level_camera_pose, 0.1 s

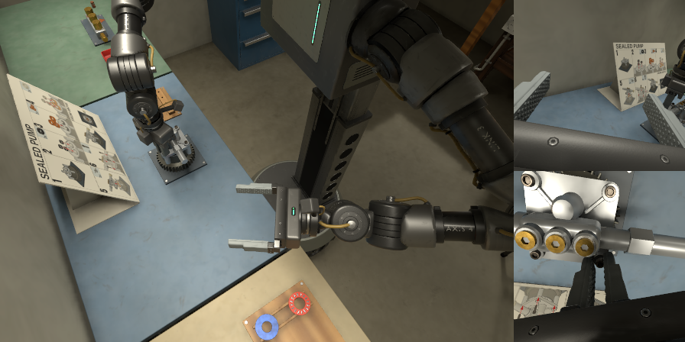R -271 750 549, 0 100 0, 80 -1 -60, 12. L -30 564 256, -99 7 8, 8 5 100, 110. Base. Camera 868, 1 84 54, 100 -1 0
R432688387500600500580499440012 L493641314401507508508505600110 B500500500

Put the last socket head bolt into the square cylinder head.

R432687387501600500600499490012
